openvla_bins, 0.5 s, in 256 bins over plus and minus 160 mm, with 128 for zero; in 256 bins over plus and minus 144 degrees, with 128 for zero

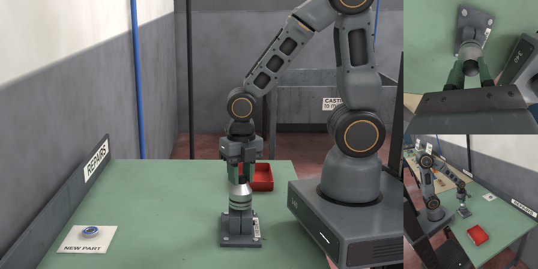R 97 106 1118, 1 95 31, 92 -14 37, 30. Base. Camera 603, -1 -95 -31

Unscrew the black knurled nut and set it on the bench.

128 128 128 128 111 123 122 128 128 128
